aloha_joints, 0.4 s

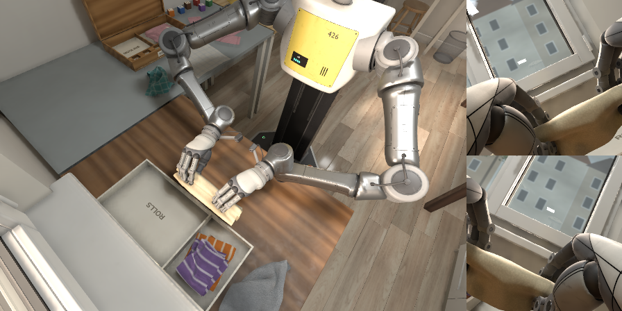R joints 64 44 -93 104 -25 -67 124, 714 -48 115, 68 24 -70, 72 0 69, 9, tips 17 40 133, 25 65 135, 7 65 135, -11 61 132. L joints 54 45 -81 105 -28 -61 115, 714 67 114, 67 -24 -70, -72 0 -69, 8, tips 17 -40 133, 25 -65 135, 6 -63 134, -11 -63 131. Torso joints 680. Base. Camera 926 243 774, -46 -32 -83, -64 77 6
[0.942, 0.786, -1.405, 1.828, -0.484, -1.067, 2.000, 0.08, 0.017, -0.040, 0.133, 0.025, -0.065, 0.135, 0.006, -0.063, 0.134, -0.011, -0.063, 0.131, 1.114, 0.776, -1.618, 1.823, -0.440, -1.162, 2.161, 0.09, 0.017, 0.040, 0.133, 0.025, 0.065, 0.135, 0.007, 0.065, 0.135, -0.011, 0.061, 0.132, 0.680, 0.000, 0.000, 0.000]

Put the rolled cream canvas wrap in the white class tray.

[0.942, 0.787, -1.405, 1.829, -0.485, -1.066, 2.001, 0.00, 0.018, -0.052, 0.129, 0.024, -0.057, 0.132, 0.006, -0.061, 0.133, -0.011, -0.061, 0.130, 1.115, 0.777, -1.618, 1.825, -0.439, -1.162, 2.161, 0.00, 0.018, 0.053, 0.129, 0.023, 0.055, 0.132, 0.006, 0.061, 0.133, -0.011, 0.059, 0.132, 0.680, 0.013, 0.002, -0.001]
